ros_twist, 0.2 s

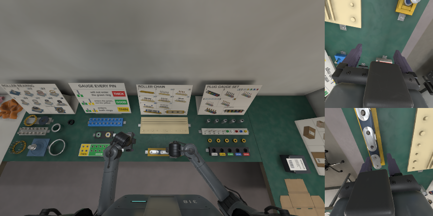R 217 -66 99, -1 2 -100, 100 -1 -1, 46. L 270 220 123, 0 0 -100, -100 1 0, 94. Base. Head 0 69. Camera 216 0 950, 36 0 -93, 0 -100 0

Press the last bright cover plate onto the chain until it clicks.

right_twist: {linear: {x: 0.086, y: -0.250, z: 0.042}, angular: {x: -0.03, y: 0.00, z: 0.01}}
right_gripper: {position: 0.086}
left_twist: {linear: {x: 0.000, y: 0.000, z: 0.000}, angular: {x: 0.00, y: 0.00, z: 0.00}}
left_gripper: {position: 0.094}
cmd_vel: {linear: {x: 0.000, y: 0.000}, angular: {z: 0.00}}
head: {pan: 0.00, tilt: 0.00}
